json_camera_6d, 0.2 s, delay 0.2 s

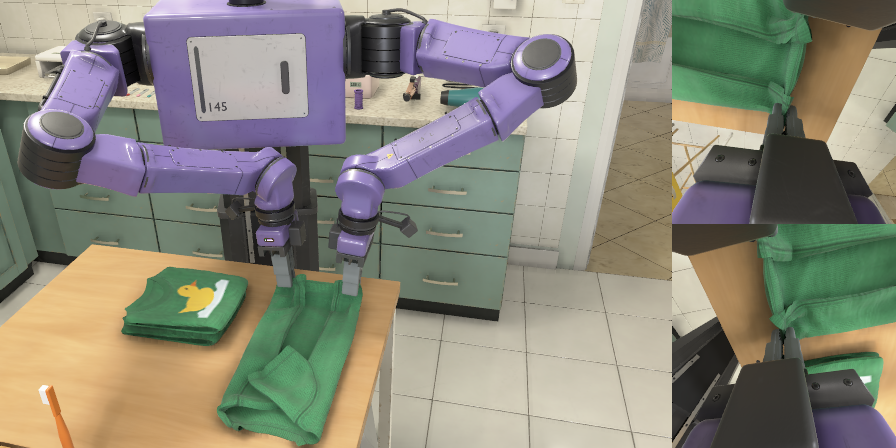R -93 100 1158, 10 89 45, -24 46 -85, 7. L 28 112 1132, -7 87 49, 23 -46 86, 8. Base. Camera 1504, -2 -87 -49
{"right": {"position": [-0.093, 0.100, 1.158], "rotation": [0.967, 0.024, -0.253, -0.235, 0.464, -0.854], "gripper": 0.007}, "left": {"position": [0.028, 0.112, 1.132], "rotation": [-0.969, -0.177, 0.170, 0.234, -0.458, 0.857], "gripper": 0.008}, "base": [0.000, 0.000, 0.000]}

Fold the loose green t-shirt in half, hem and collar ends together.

{"right": {"position": [-0.106, 0.079, 1.089], "rotation": [0.966, 0.025, -0.258, -0.235, 0.502, -0.832], "gripper": 0.008}, "left": {"position": [0.014, 0.091, 1.061], "rotation": [-0.968, -0.179, 0.174, 0.241, -0.495, 0.835], "gripper": 0.008}, "base": [0.000, 0.000, 0.000]}
